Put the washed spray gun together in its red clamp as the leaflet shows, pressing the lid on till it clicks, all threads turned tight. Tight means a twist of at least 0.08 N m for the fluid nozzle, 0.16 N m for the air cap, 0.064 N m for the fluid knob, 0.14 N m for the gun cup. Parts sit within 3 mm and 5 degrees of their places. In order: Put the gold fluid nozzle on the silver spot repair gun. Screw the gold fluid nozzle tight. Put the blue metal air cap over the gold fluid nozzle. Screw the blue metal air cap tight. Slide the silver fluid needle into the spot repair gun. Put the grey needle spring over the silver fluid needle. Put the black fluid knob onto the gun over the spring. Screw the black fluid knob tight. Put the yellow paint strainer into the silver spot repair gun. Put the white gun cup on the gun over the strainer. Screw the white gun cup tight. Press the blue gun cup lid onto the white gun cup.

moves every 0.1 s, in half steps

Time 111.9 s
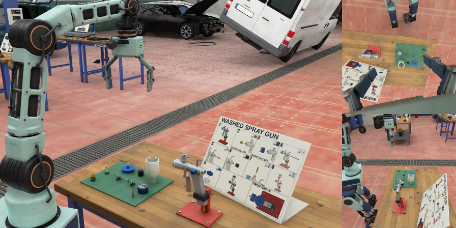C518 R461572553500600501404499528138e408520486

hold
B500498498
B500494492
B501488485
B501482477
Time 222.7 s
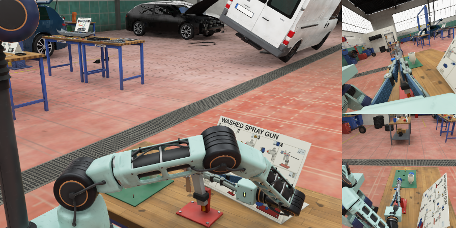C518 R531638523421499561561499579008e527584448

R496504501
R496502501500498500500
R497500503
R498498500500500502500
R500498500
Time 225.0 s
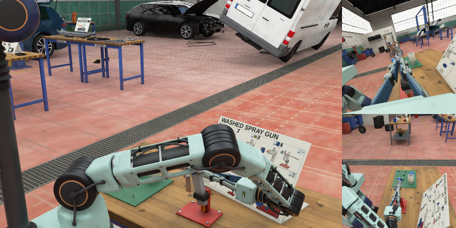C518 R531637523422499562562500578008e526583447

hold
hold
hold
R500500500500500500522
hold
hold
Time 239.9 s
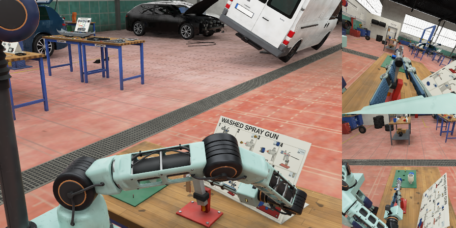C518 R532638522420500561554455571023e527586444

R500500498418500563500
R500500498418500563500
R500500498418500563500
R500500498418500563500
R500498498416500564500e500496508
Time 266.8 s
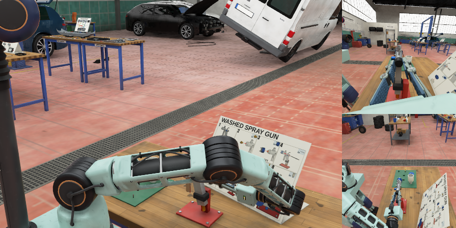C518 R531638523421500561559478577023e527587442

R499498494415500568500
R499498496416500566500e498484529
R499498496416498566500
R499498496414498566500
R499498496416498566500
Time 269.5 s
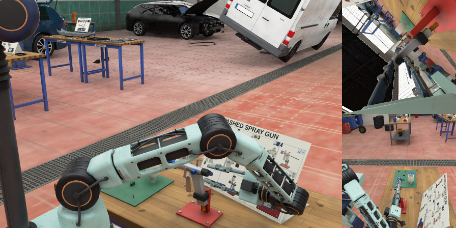C518 R533636520421501561472588461036e525579459

R515456486508498474500
R511438493513496458500
R493424508518492443500
R476422522520488432500e430382497
R459432536518480424500
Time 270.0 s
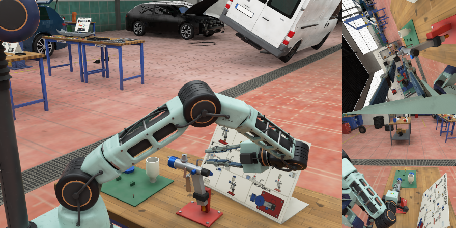C518 R531618522425531558520595475024e514557458

R447452547516474423500
R434470564511468422500
R426484572507464423500
R422492575504460427500
R422494573501456430500
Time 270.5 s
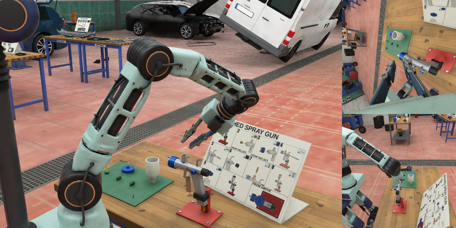C518 R512613540447574540582558501024e485531465

R422494575495450431500
R422494575492446436500
R418500576491442443500
R418508574493442452500
R416518574496438462500e486504538
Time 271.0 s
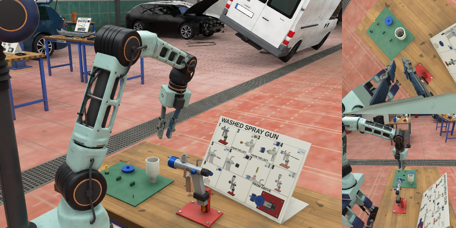C518 R490614560479597515588512547024e466524473

R414530572497436470500
R413542571502434479500
R411546569505434487500
R412550567506434489500
R412550567504432489500
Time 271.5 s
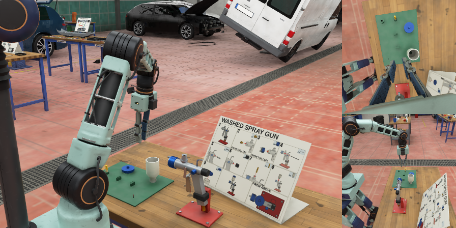C518 R466626578490599507543498590024e466530489

R411550569502432489500e506542574
R411550569502434491500e501548578
R413548569502434491500e489554580
R410550567502432491500e480560584
R412552567500432492500e472566584
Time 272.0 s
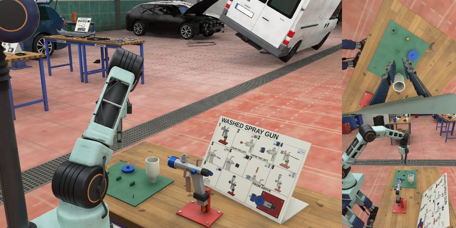C518 R441639597496600502480497598024e464544511

R418552563498432492500e465572582
R428558555499432494500
R442562544501434496500
R463560529502444498500
R479552517500454498500
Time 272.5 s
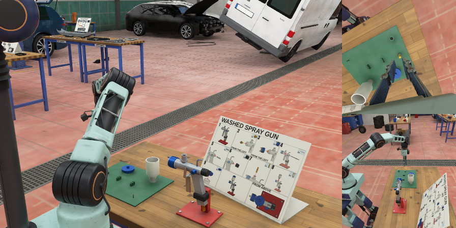C518 R426654609500600499429501570024e455563529

R492540508500468500500
R498526502502480502500
R502512498
hold
R500500500500500500500
hold
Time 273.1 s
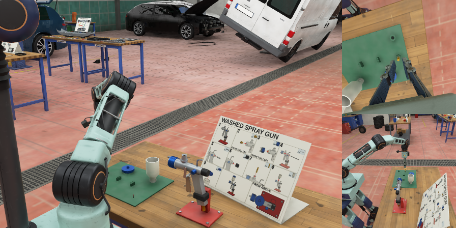C518 R425659609500600500420500560024e455566531

R500502500
R502510500
R502520498
R502530498
R502536500
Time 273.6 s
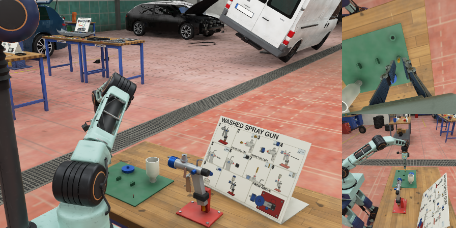C518 R425664609500600500420500560024e456567532

R500532500
R500522500
hold
hold
hold
R498500500500500500476
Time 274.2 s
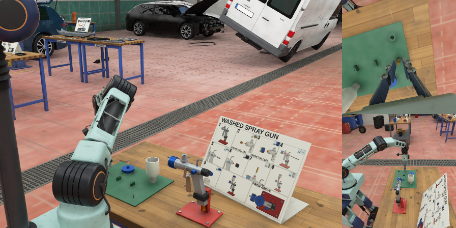C518 R425668609500600500420500560024e456569533

hold
hold
hold
hold
hold
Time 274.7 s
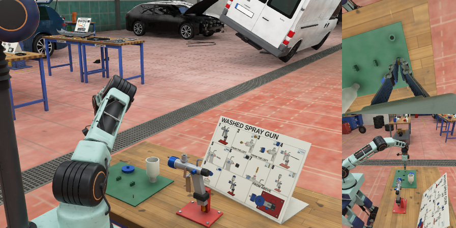C518 R425668609500600500420500560007e456569533

R500498500
R500492500
R500476500
R500458500e504486491
R502434500e503478487
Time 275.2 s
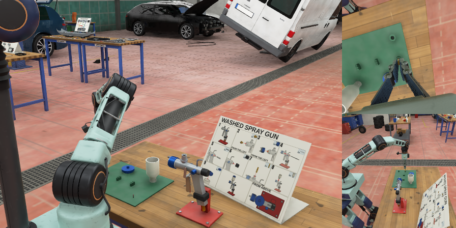C518 R425663609500600500420500560007e456567532

R502412500e498470484
R507400494
R519402485
R537410471
R556422455
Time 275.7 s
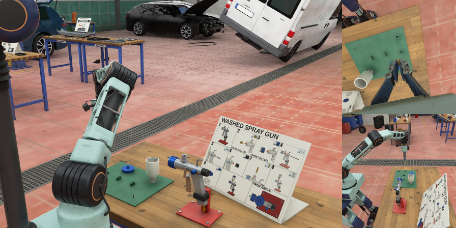C518 R430638606500600500420500560007e458556524

R570440439
R585450430e551442425
R590456425e550446421
R594458424
R594458424
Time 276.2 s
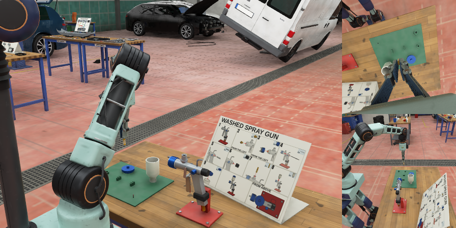C518 R452624587500600501420500560007e470539503

R592458424498500500500
R590456425
R591456422e507468421
R593458422
R594460424
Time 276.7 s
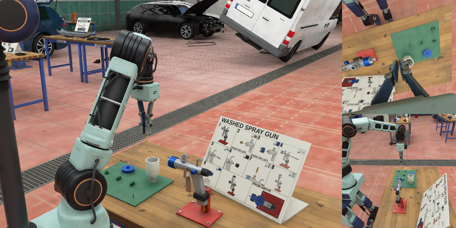C518 R476613567500600501420500560007e472529480

R592462424
R593468422
R592476424
R587488431
R572502445e507498474
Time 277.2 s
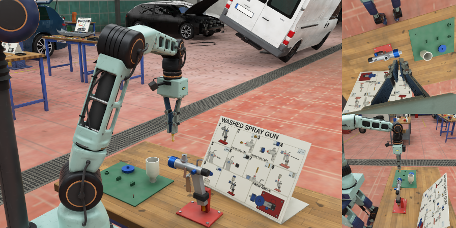C518 R501606547500600500420500560007e468524467

R556512457
R535516474
R516514488
R505510497
hold
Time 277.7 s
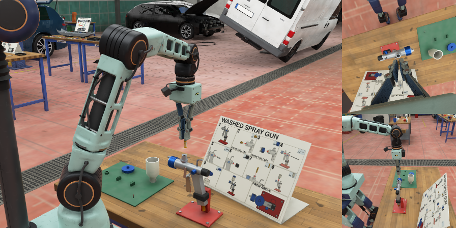C518 R509609540500600499420501560007e470524464

hold
R498500500
hold
hold
R497512497
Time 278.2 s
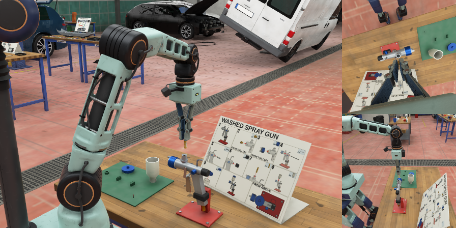C518 R509609540500600499420501560007e470524464

R494522491
R494524491
R495518495
R497512497
R500504498
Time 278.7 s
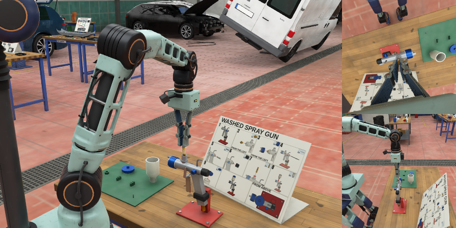C518 R508614539500600499420501560007e469524464

hold
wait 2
R500502502
R502504502
R502506502
R500510500
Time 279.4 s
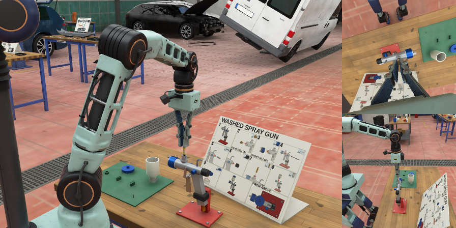C518 R508615539500600499420501560007e470524464

R500512500
R500510500
R500510500
R498512500
R500512500
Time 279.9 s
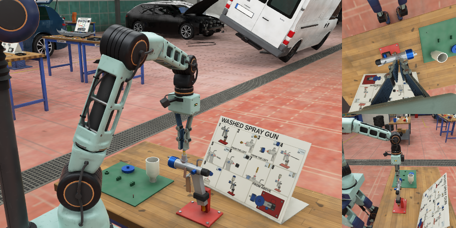C518 R508618539500600499420501560007e471524464

R500510500
R500510500
R500512500
R500512500
R500510500
